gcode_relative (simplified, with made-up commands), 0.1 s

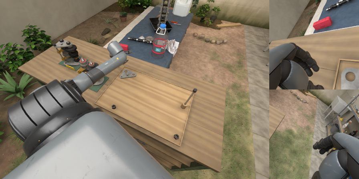R 486 -380 332, 0 0 -100, 100 0 0, 96, tips 17 -13 122, 29 106 123, 6 107 125, -18 107 121. L 514 608 124, -2 -1 -100, -48 -87 2, 30, tips 17 -23 123, 26 -70 125, 6 -70 124, -13 -40 66. Base. Head 43 54. Camera 104 50 721, 43 40 -81, 68 -73 0

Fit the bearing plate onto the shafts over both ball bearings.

T2 G91 G1 X8.0 Y-14.7 Z-13.0
